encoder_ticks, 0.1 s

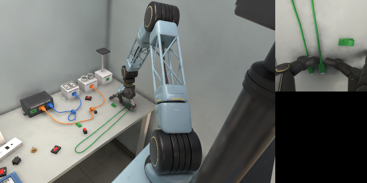R joints 45 49 8 104 -12 28 -22, 565 -408 8, 0 1 -100, 99 -12 -1, 18, tips 0 -22 158, 30 125 157, 0 19 160, -30 124 157. Torso joints 537. Base. Camera -37 425 879, 43 -69 -58, -79 -60 12
2561,2604,2137,3235,1909,2368,1796,18,0,-22,158,30,125,157,0,19,160,-30,124,157,537,0,0,2048

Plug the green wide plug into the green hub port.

2561,2605,2137,3235,1909,2366,1795,17,0,-21,158,30,124,157,0,18,160,-30,124,157,537,0,0,2048
